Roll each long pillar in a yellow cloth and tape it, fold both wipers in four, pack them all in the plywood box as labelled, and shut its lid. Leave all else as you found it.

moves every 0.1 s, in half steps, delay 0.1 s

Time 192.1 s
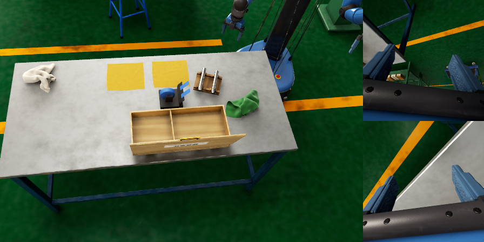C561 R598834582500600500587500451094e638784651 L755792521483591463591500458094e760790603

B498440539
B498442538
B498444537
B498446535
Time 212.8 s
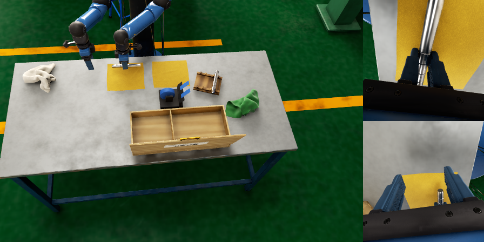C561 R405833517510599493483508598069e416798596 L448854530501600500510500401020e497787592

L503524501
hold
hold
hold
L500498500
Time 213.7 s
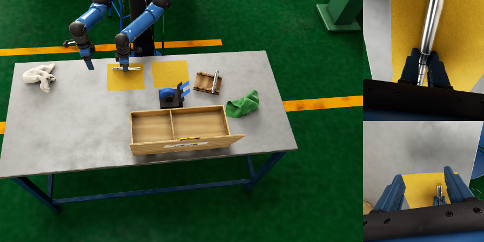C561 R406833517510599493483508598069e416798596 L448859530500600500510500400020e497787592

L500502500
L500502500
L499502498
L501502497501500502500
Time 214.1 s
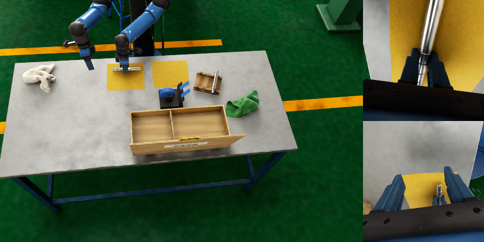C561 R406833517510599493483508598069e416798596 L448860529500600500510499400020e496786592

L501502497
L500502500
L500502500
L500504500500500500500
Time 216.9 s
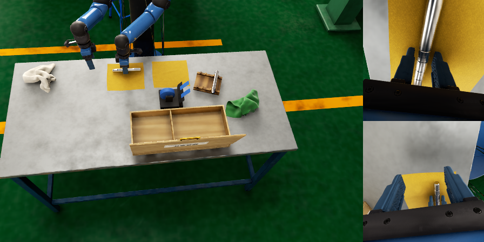C561 R407834520509599494483508598069e417798600 L448858529500600500510500400032e497786592

R529520537503504505483 L501474502
R528520535503502505478 L505486504500498500497
R529522532503502505500 L516494512
R531524529502502504494 L526498518
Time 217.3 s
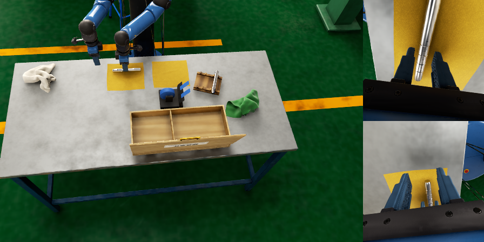C561 R414838528505600496485505599044e418799609 L449853530500600500511500401032e498788593

R534526525504504503500 L530498522
R536526524504504503494 L535498527502500499497
R537530523502502504500 L535500527
R536532521502502504494 L532500526500500500500
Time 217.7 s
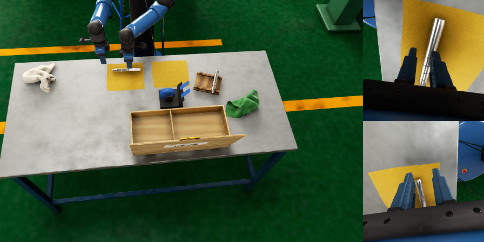C561 R421844534502600498488502599032e418799614 L456853535500600500511500401026e504792600

R533534519 L526504522
R528536514503502501500 L519508519
R522540511503502501500 L518518516
R515540506 L514528513
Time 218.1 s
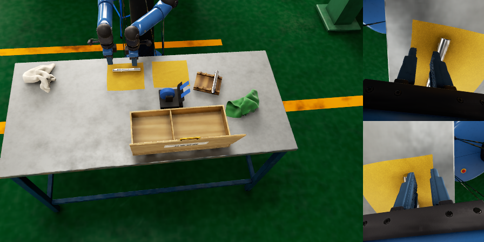C561 R428852537500600500489500599026e418798617 L461854540500600500510500401026e508794605

R509536504 L510528510
R505526504 L508520507
R502514504 L505510504
hold
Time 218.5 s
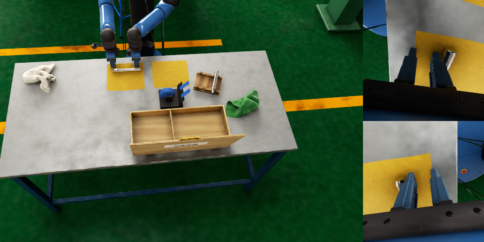C561 R430859538500600500489500599026e417798617 L463859542500600500510500401026e510795607

hold
L500500500
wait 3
L502500499
hold
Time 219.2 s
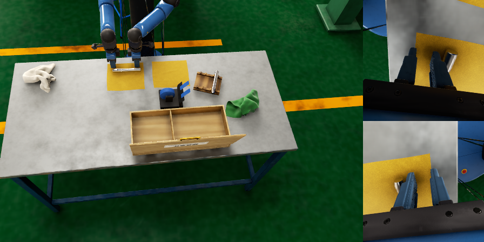C561 R430859538500600500489500599026e417798617 L464859542500600500510500401026e510795606

hold
hold
R499502498 L499502498
R501506497 L499506498
R501508497 L499508498
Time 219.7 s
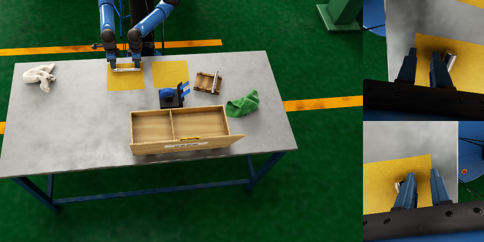C561 R430860538500600500489500599026e417798617 L464860541500600500510500401026e510795606

R501506497500502500500 L499506498
hold
hold
R500500500 L500500500
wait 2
R500502500 L500502500
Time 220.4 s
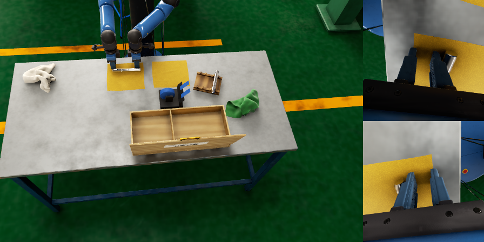C561 R430861538500600500490500600026e417798616 L463861541500600500510500401026e509795606

R500504500 L500504500
R500504500500500500497 L501506502500500500497
R500506500500500500509
hold
R500504500500500500496 L500504500500500500504
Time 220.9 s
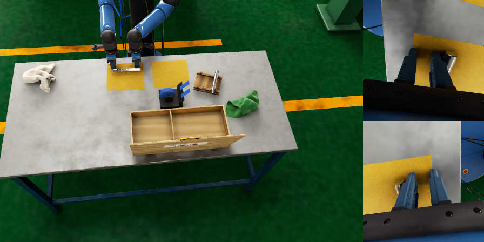C561 R430861538500600500490500600025e417798616 L463861541500600500510500401023e509795606

hold
R500504500500500500494
L503506501
R500506500
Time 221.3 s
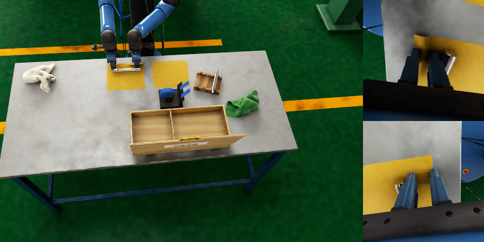C561 R430861537500600499490501600019e417798616 L463861541500600500510500401020e509795606

hold
R498504501503500501497 L500504500502500499496
hold
R500506500500500500500 L501506502
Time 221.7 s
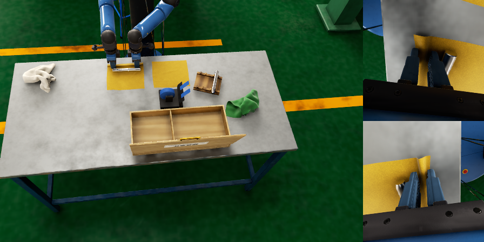C561 R430861537500600500490500600016e417798616 L463861541500600500511500401017e509795606

L501506502
R498506501500500500495 L501504502500500500495
hold
R500506500500500500497 L503506501502500499497
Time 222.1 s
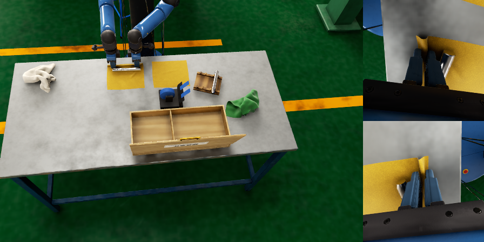C561 R430861537500600500490500600011e417798616 L463861541500600500511500401011e509795606

hold
R499506503503500501497 L501506502500500500497
hold
R500508500500500500500
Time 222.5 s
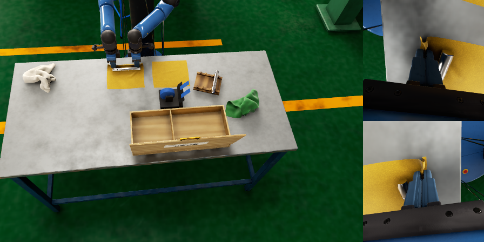C561 R430861537500600500490500600005e417798616 L463861541500600499511499401004e509795606

hold
R499506503
hold
hold
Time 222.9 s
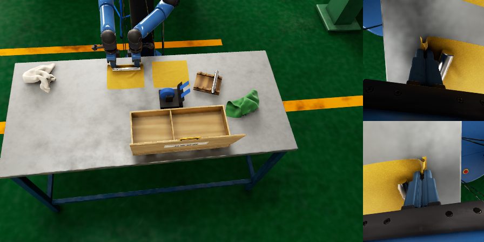C561 R430861537500600499490501600005e417798616 L463861541500600499511499401004e509795606

hold
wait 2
R500504500 L502502499502500499500
R500500500503498501500 L502500499
R501496497 L501496497
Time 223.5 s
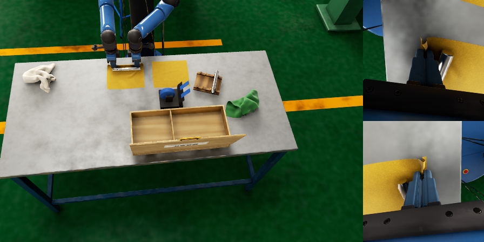C561 R430861537500600500490500599005e417798616 L463861541500600500511500401002e509795606

R500490496 L503490496
R500486496 L502486495
R500486496 L502488495
R501488493 L501488493
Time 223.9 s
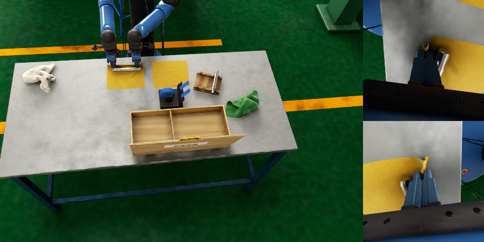C561 R430859536500600501489499599005e418799615 L464859540500600500511500401002e509795605

R500490491 L501488493
R500490491 L500490491
R501490490 L501490490
R501492490 L501490490
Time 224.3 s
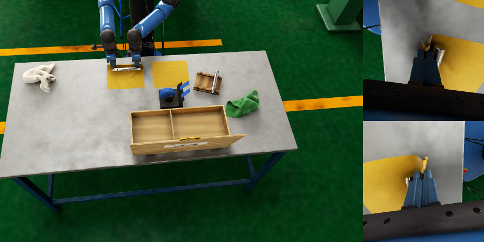C561 R430856534500600501489499599005e418799613 L464856538500600500511500401002e509794604

R501492490 L501492490
R501494488 L501494490
R501496488 L502496487
R501500488 L502498487
